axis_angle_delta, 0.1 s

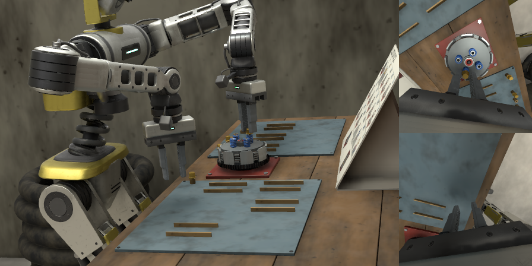R 284 -241 62, 0 0 -100, -86 -51 0, 28. L 399 22 101, 0 0 -100, -77 64 0, 21. Base. Camera 801 -1585 471, -31 93 -22, 95 29 -10

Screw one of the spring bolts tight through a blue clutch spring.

right position: 0.0 0.0 0.0
left position: 0.0 0.1 0.0; rotation: 0.01 0.01 1.00 7.8
